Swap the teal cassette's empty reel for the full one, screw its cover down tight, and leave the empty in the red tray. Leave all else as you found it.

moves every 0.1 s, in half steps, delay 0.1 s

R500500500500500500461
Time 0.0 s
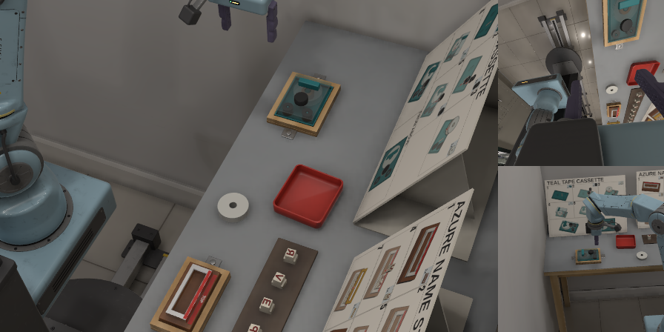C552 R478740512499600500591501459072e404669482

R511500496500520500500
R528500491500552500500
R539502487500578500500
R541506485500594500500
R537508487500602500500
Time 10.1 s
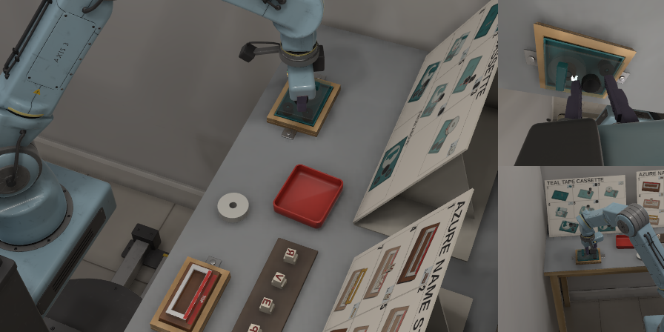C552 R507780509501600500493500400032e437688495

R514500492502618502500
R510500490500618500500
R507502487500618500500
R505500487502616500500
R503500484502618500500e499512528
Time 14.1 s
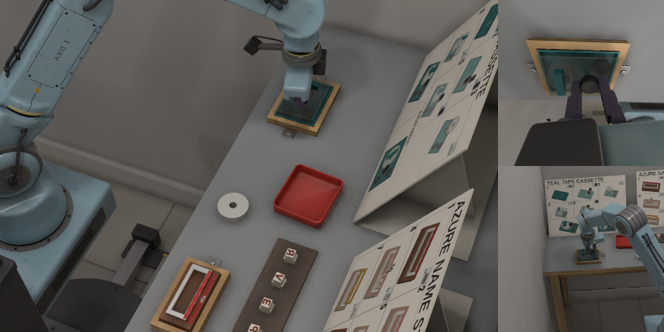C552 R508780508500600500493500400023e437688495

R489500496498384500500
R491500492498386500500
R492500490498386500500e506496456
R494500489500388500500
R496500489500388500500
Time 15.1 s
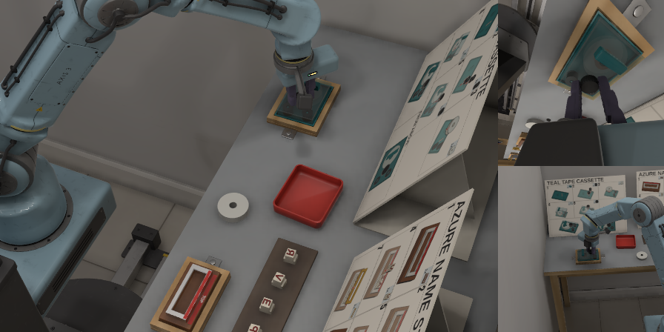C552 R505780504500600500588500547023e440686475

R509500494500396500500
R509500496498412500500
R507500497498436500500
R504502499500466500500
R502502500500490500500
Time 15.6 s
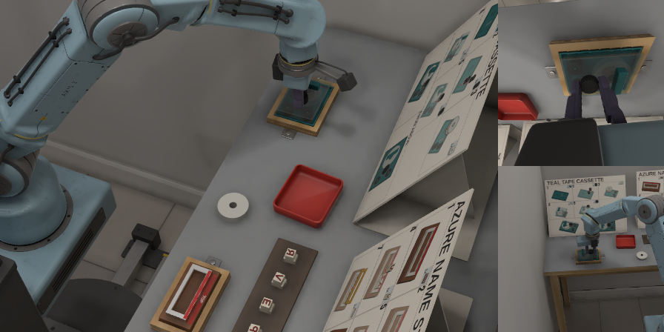C552 R507780502500600500522500598023e443688468

hold
hold
R500500500500500500510
R500500500500500500508
hold
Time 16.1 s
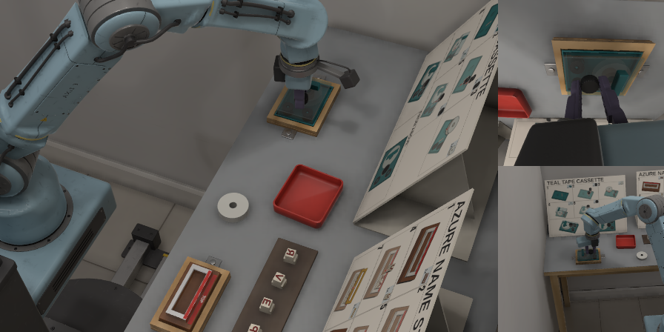C552 R507780502500600501517499599028e444689467

hold
R500500498500504500500
R497500495500516500500
R494500497500536500500
R491500502500568500500
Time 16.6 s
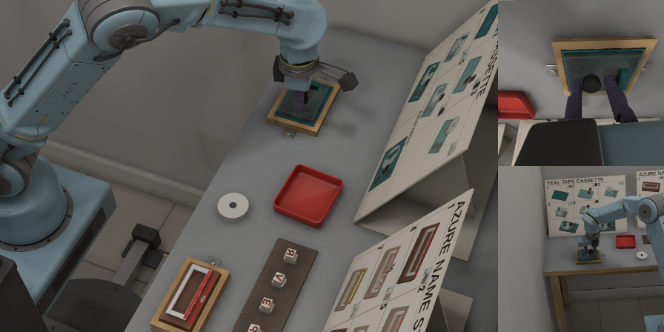C552 R506780502500600501526499597031e443688468

R489500504500594500500
R488500508500604500500
R492500511502606500500
R493500513502608498500
R495500513500608500500
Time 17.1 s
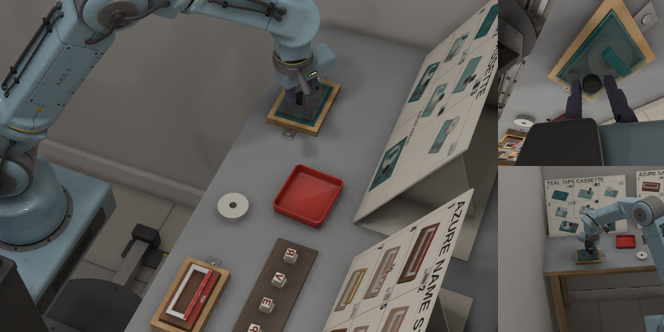C552 R504780504500600501592500540031e440686475

R499498514500608500500
R503500515502612500500
R506500513502612500500
R508500512500610500500
R510500510500612500500
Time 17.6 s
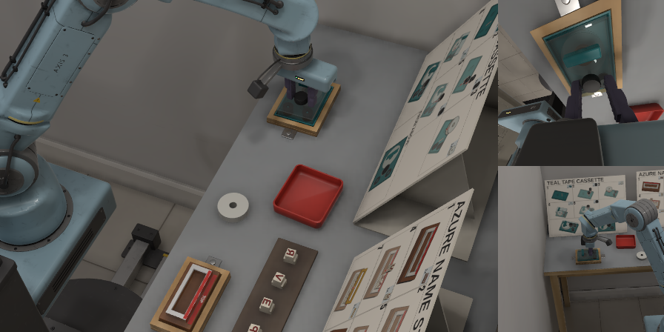C552 R504780507500600501581500441031e438685484

R511500508502616500500
R513500505502618500500
R514500503502618500500e502510531
R516500499502618500500e505512529
R515500495502618502500e504514531
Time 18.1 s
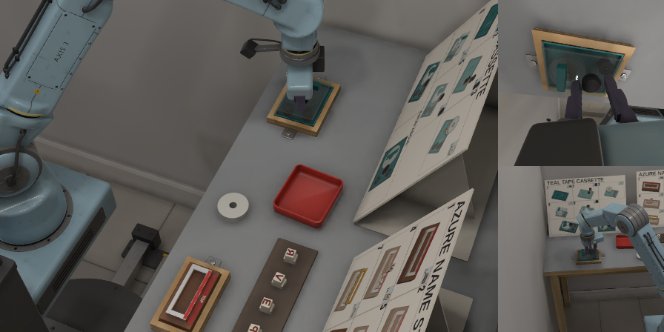C552 R508780509501600501484501401031e437687494

R511500494502618502500
R510500490500616500500
R508502487500618500500
R507500487502618500500
R503500484502616500500
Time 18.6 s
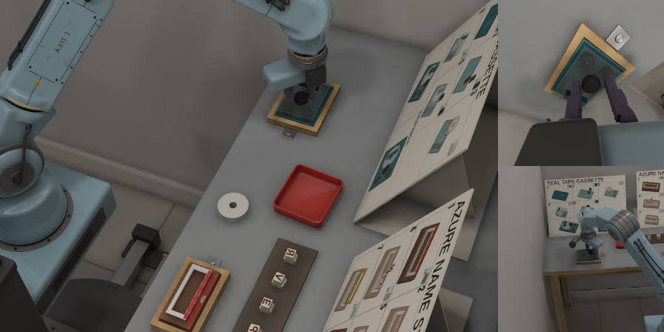C552 R511780506501600500404500472031e437691504

R499500486502616502500
R494502487502618502500
R492502486502618500500
R490500488500618500500
R487500492500618500500
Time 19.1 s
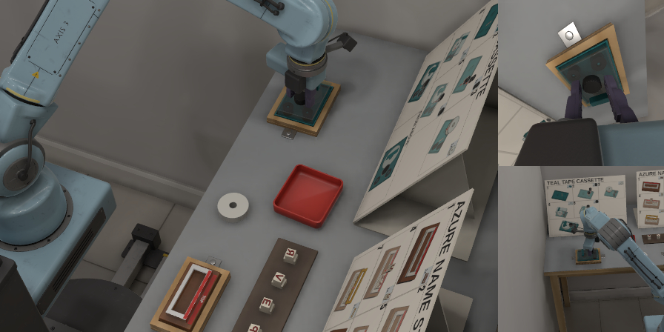C552 R510780502500600500432500573031e436695514

R485502495502616500500
R484500497502616500500
R487500502500602502500
R493502507500572502500
R497502506500540500483
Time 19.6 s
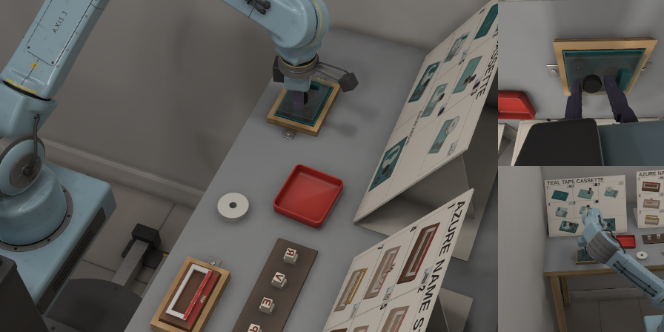C552 R506780502500600500528500596031e433703527

R500500502500516500500
R500500502500504500500
hold
hold
hold
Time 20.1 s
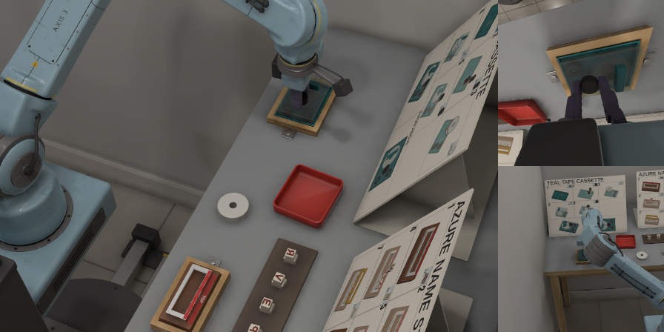C552 R506780503500600500539500592023e432705530

R502500498500490500500
R504500499500466500500
R506500499500438498500
R509500498500410498500
R510500500498394500500
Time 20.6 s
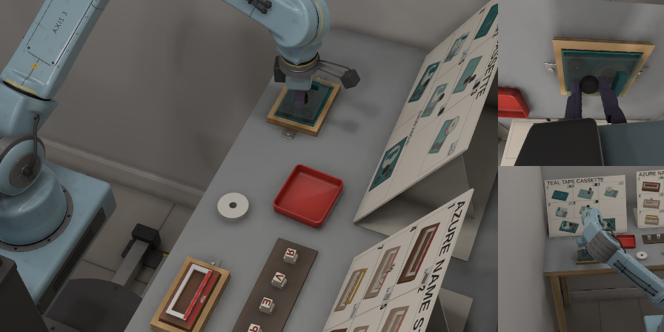C552 R507780502500600500506500600023e433703526

R512500502498386500500
R509498506500386500500
R509498508498386500500
R506500509498386498500
R504500511500386500500
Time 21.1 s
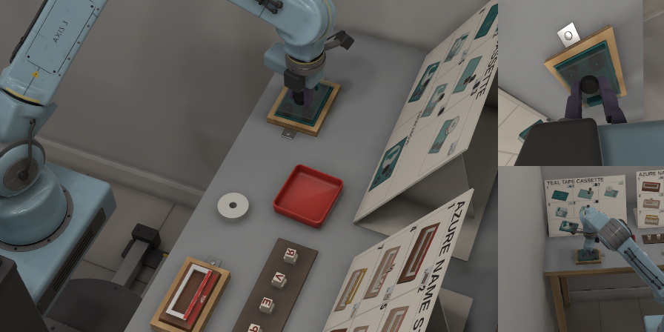C552 R510780504500600500415500553023e435695514

R502500511500388500500
R500500510498386500500
R498500510498386500500
R496500509500386500500
R494500509500388500500
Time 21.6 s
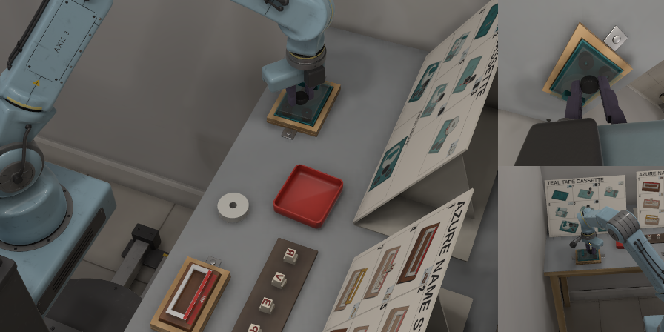C552 R510780507500600500413500450023e437691504

R491500506498388498500
R489500504498386498500
R489500502498386500500
R490500500498388500500
R488500498500388500500e504490458
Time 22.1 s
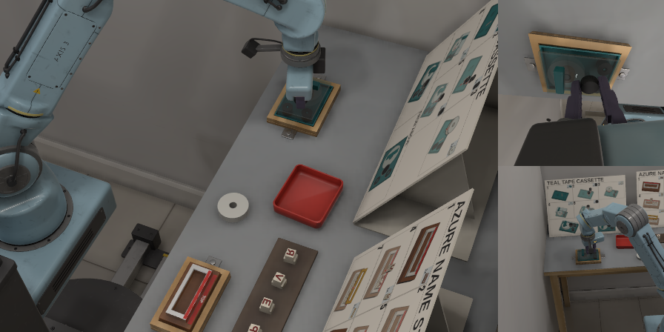C552 R507780508500600500502500400023e437688495

R489500496500386500500e504490456
R491500492498386500500
R492500490498386500500
R494500489498386500500
R496500489498386500500
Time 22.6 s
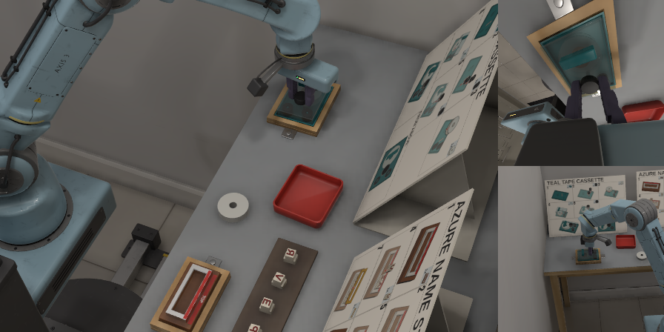C552 R505780506500600500589500455023e438686484

R498500487500390500500
R500500488500392500500
R504498489498394500500
R506498489498392500500
R508498491500392500500
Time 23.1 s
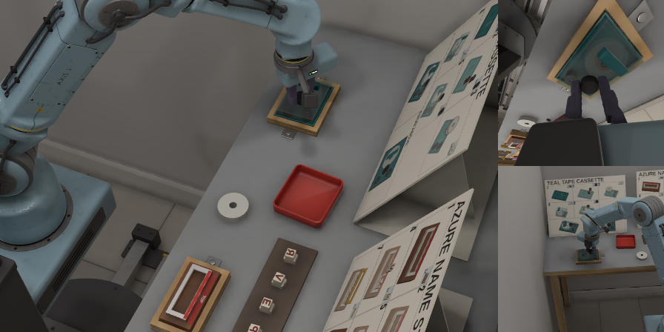C552 R505780504500600500584500554023e440686475

R509498494500394500500
R509498496498412500500
R507500497498434500500
R502496498500462500500
R500492500
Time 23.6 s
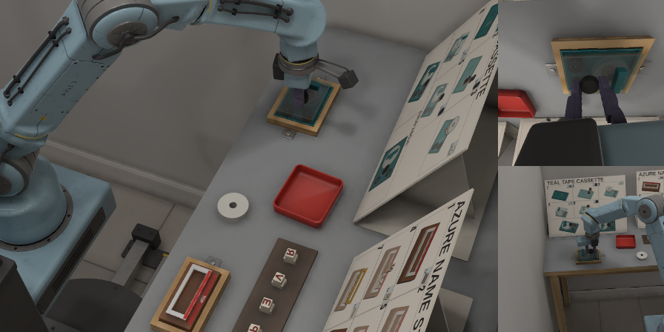C552 R507779502501600500520500598023e443688468

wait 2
R500500500
hold
R500498500
R500488500500504500500
R501478496500512500500
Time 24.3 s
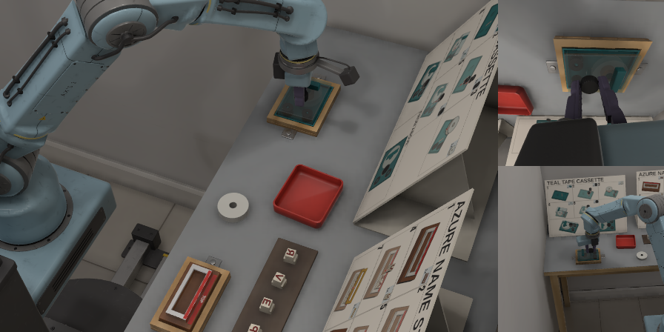C552 R507778502500600500518500598023e443688468

R506476479500538500500
R514482460500568500500
R517492452502590500500
R518500450502602500500
R517506452500604500500e502502500
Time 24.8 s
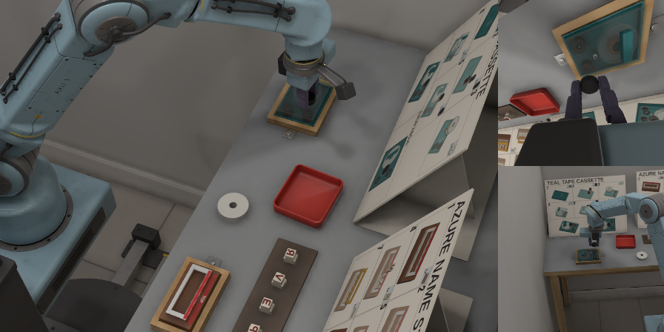C552 R509774495500600500561500579023e440686468

R515512454500606500500
R514522458500604500500
R513528464500600500500
R509534473500586498500
R505538483500570498500
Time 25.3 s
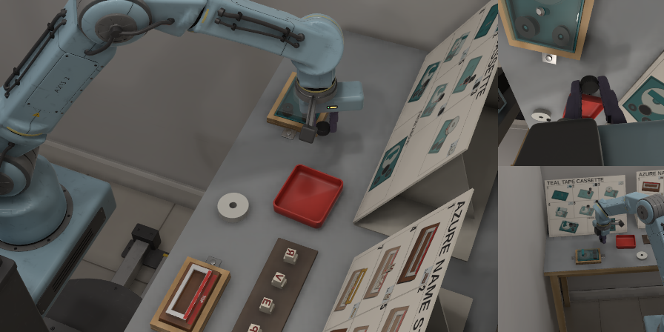C552 R513778483500600500600500494023e442687469

R503534493500546500500
R503528496500526500500
R500522498500512500500
R500518500
R500508500
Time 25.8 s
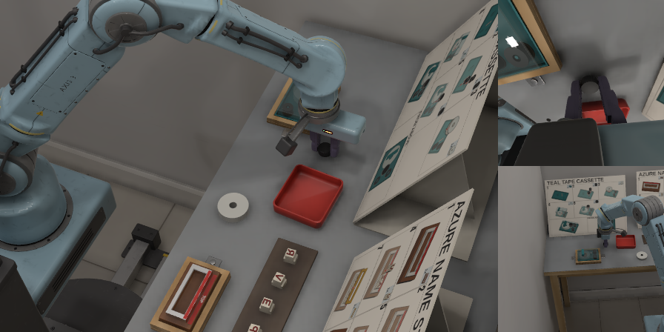C552 R514787481500600500590500455023e445690472

hold
hold
R500500500
hold
R500502500
R500504500
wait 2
R500504500500502500510
R500504500500502500508
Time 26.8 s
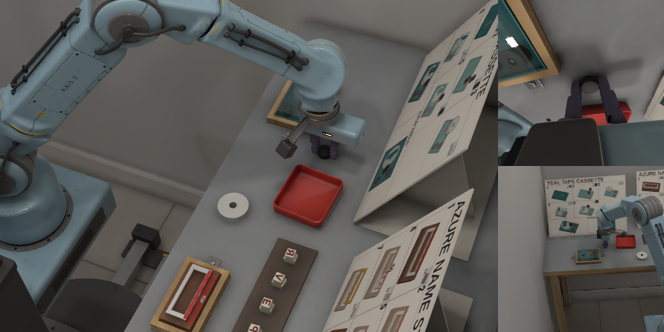C552 R514788481500600500590500456023e446690472

hold
hold
R498494500
R496482501
R497468506500508500491
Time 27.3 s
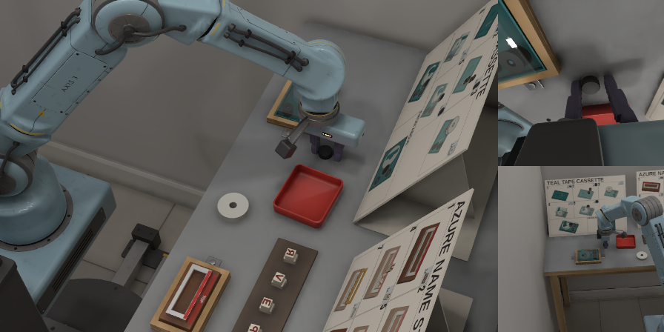C552 R514788481500600500589500455031e446690472

R498456512502522500500
R498452524502540500500
R498454542500558500500
R500466555500572500500
R499476559502578500500
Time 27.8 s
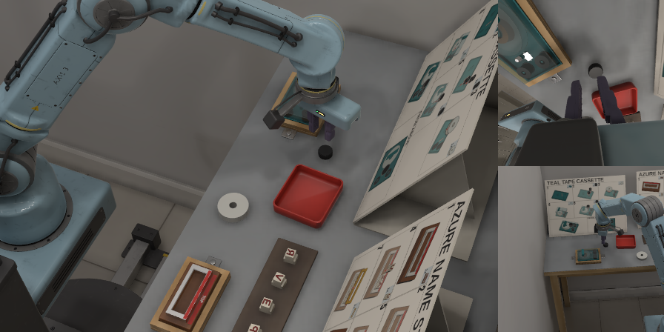C552 R513777486500600500573500431022e441687476

R499484559502578500500
R499490559500578500500
R499494561500576500500
R498496563502576500500
R498498563502570500500
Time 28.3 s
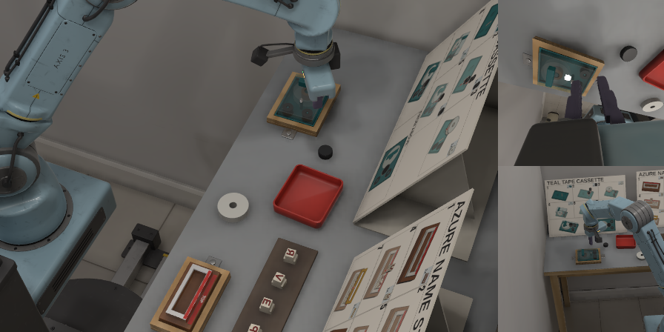C552 R513772502501600500508500400022e438687489

R497500557502556502500
R497506546500542502500
R500512531500526500500
R499512516500512500500
R499506504500504500500
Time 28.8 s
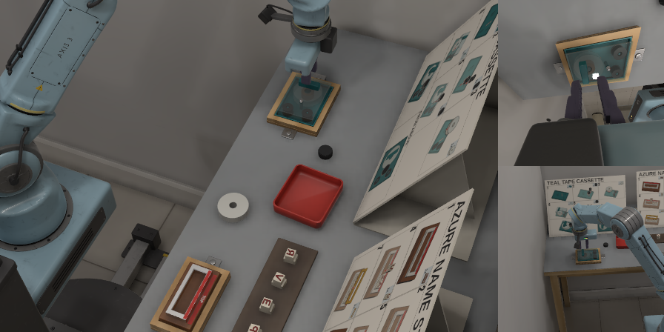C552 R512773516500600500461500408022e438690500

hold
hold
hold
R500510500
R500520500
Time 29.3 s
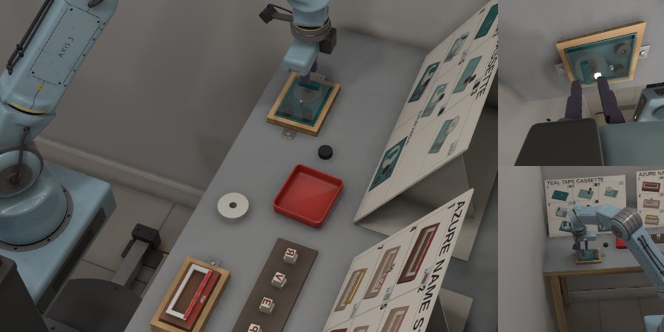C552 R512774516500600500459500409022e438690500

R500526500
R500524500
R498520498
R497512495
R499506496
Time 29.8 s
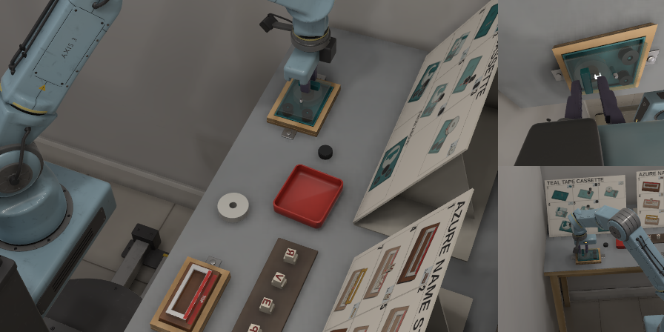C552 R512780516500600500459500409022e440692501

R500502498
hold
R500500500500500500483
hold
hold
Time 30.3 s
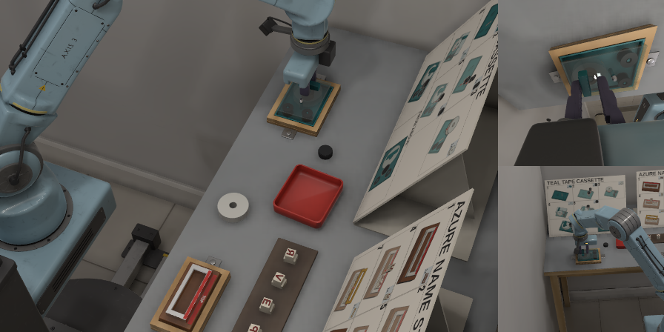C552 R512781516500600500459500409020e440692501

hold
hold
hold
R500498500
R500488500
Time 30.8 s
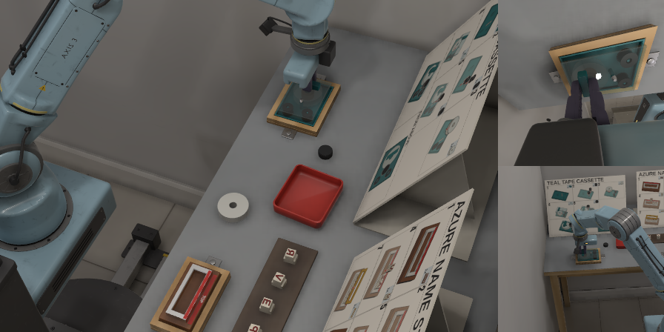C552 R512781516500600500459500409011e440692501

R500474500
R502460498
R511454494
R536462482
R558480474
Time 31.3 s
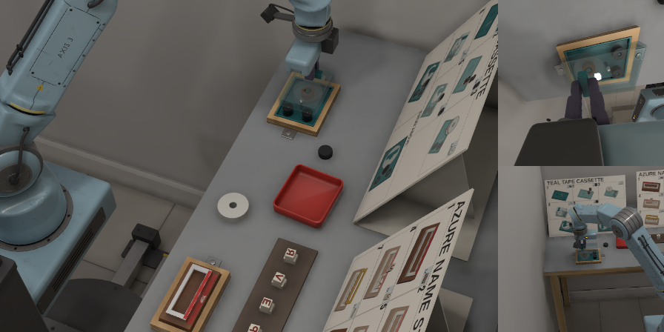C552 R514771515500600500460500409011e438690499

R567498470
R564508471
R557520476
R546526480
R533532486
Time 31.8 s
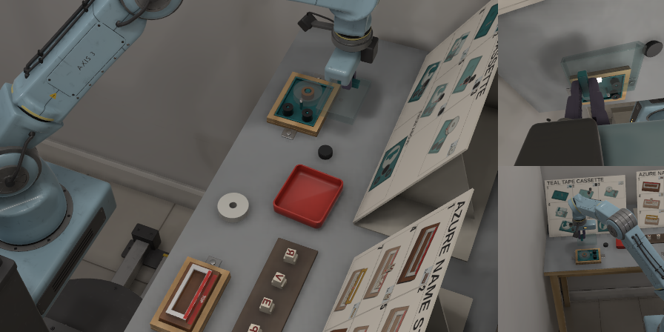C552 R530773508500600500460500409011e450700497

R520534490
R511532496
R507528497
R502522500
R500516500
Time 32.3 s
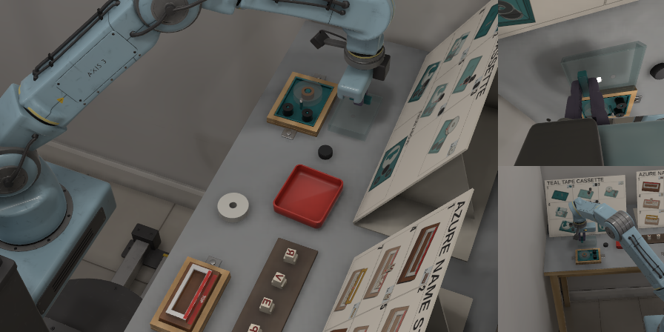C552 R535782506500600500460500409011e456706496

hold
R500502500
hold
hold
R500500500500500500510
R500500500500500500508
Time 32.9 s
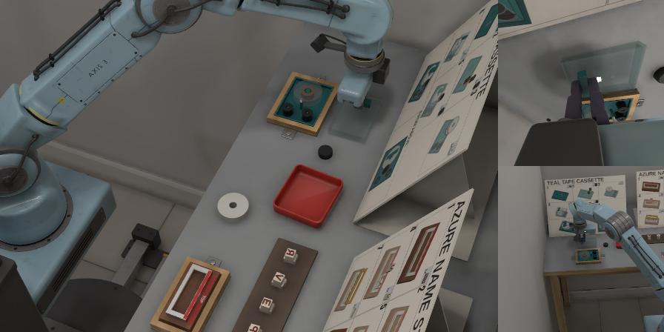C552 R535783506500600500459500409011e457707496

hold
hold
R500494502
R501480504
R493468507500492500540
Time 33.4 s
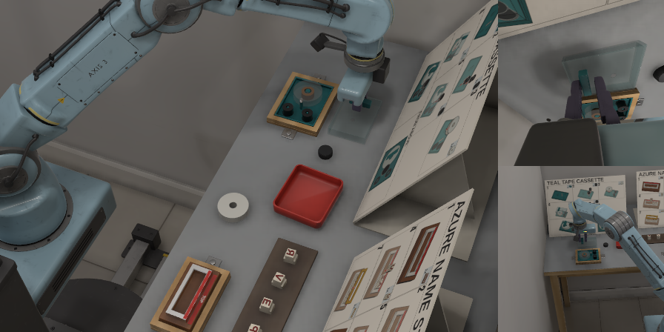C552 R535782506500600500460500409019e456707496

R480462510500480500540
R457466520500462500540
R439476531500442500532
R426486537498430500500
R424492536498426500500
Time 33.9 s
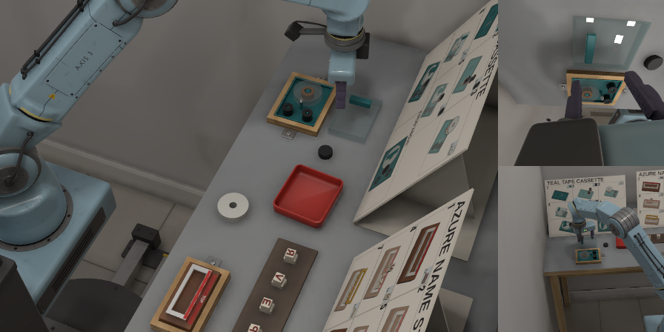C552 R524774511500600500494500400063e449698496

R432498534500434500500e460462486
R442504528500448500500
R455508522500464500500
R468512516500480502500
R484512507500490502500
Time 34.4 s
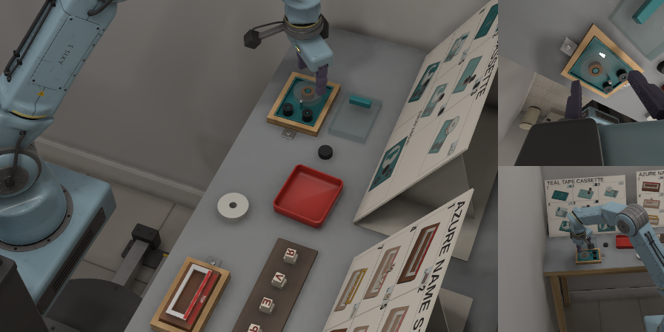C552 R508774519500600501542500409063e438688494

hold
R500502500
hold
hold
R500510500
R500520500
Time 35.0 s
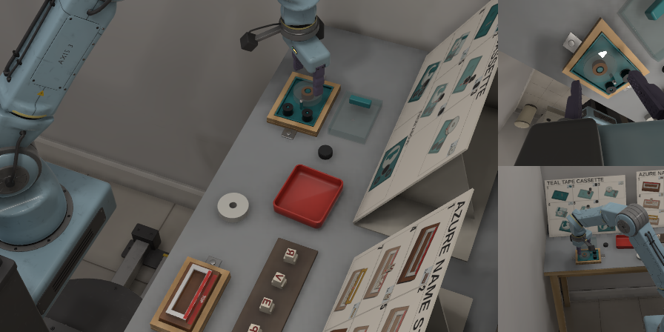C552 R507776520500600500544500410063e438688494

R500524500
R500522500
R500520500
R500518498
R503516496
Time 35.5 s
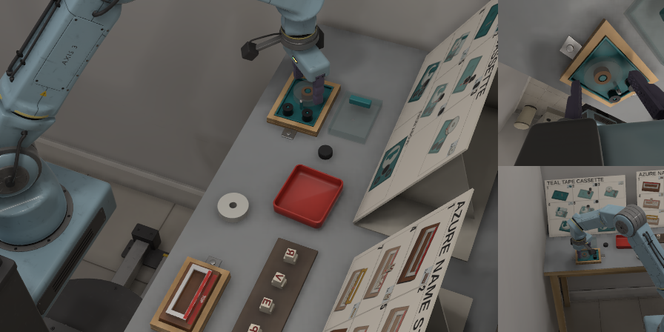C552 R507782520500600500544501410063e440690495

R503512493
R503506494
hold
hold
R500500500500500498480
hold
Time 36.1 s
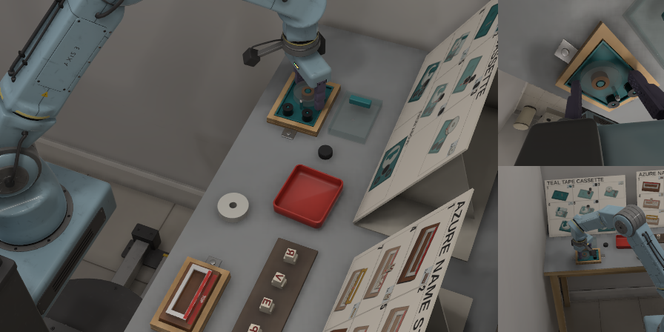C552 R508784519500600500544501410063e441691494

hold
hold
hold
hold
R500498500
R500488500
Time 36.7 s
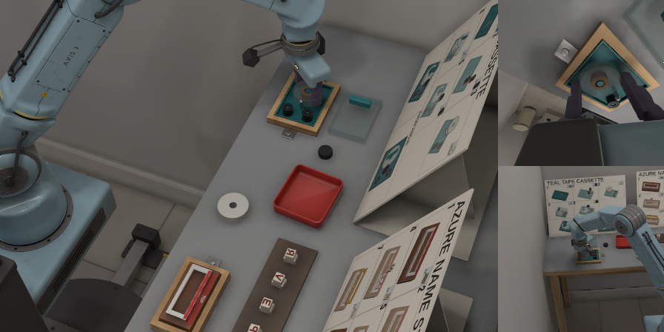C552 R508784519500600501544500410052e441690494

R500476500
R499464496
R498456487
R497462461500502500500
R497476432
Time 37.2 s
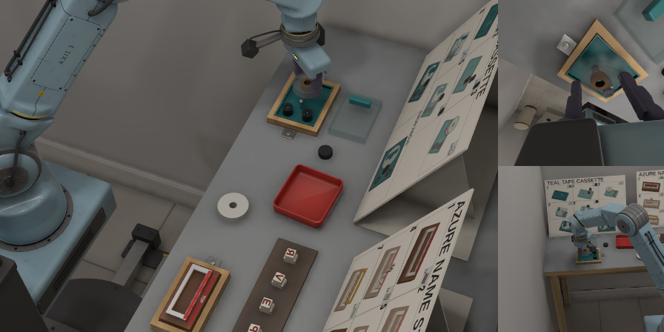C552 R508776517501600501544500410052e438688493

R496488412500504502500
R496496406
R496500404498504500500
R494500403498504500500
R494500405500504500500
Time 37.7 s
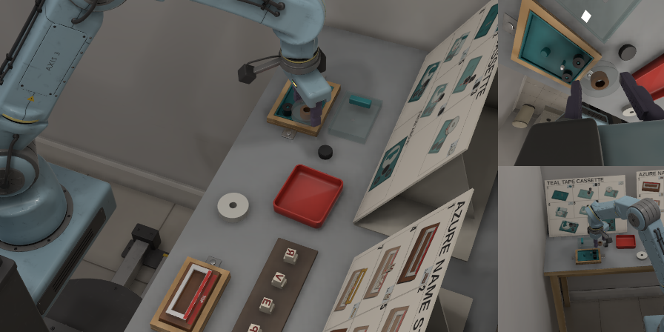C552 R507773494500600500541500409052e435683483

R496500404500504500500
R497502410500504500500
R497506418500504500500
R497510430
R496514444498502500500
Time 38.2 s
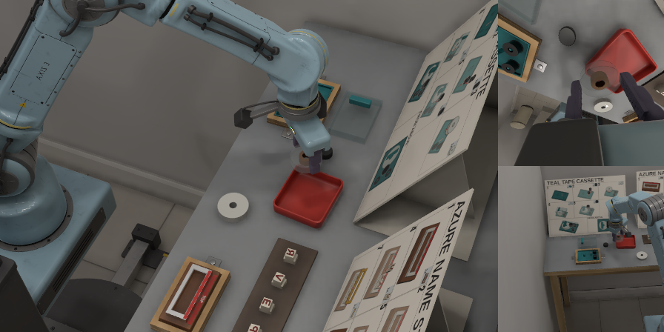C552 R506774470500600500538500407052e434681473

R498518465
R499520484
R499514494
hold
R500500500
